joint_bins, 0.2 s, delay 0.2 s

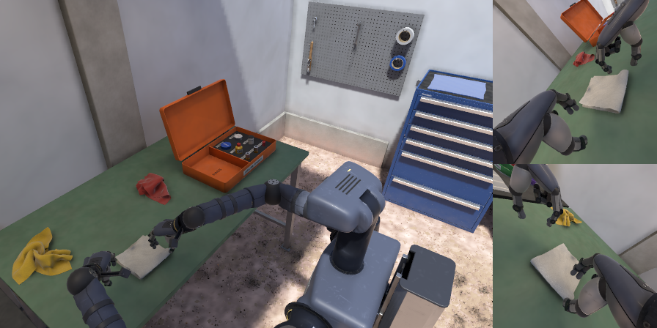R joints 82 10 -82 78 43 -68 59, 657 67 871, 14 5 -99, 96 25 15, 46, tips 15 16 125, 24 77 126, 6 77 125, -10 40 67, -21 39 60. L joints 65 38 -43 65 84 -64 -33, 709 251 889, 18 -16 -97, -69 69 -24, 50, tips 15 -14 124, 24 -79 125, 6 -80 125, -10 -40 66, -21 -39 60. Torso joints 568. Base. Camera -26 559 1803, 45 -68 -58, -83 -56 1

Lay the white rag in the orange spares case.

127 115 127 114 124 120 138 122 128 128 128 128 128 128 128 128 128 128 128 128 128 128 128 130 129 131 122 136 117 112 133 128 128 128 128 128 128 128 128 128 128 128 128 128 128 128 128 128 128 128
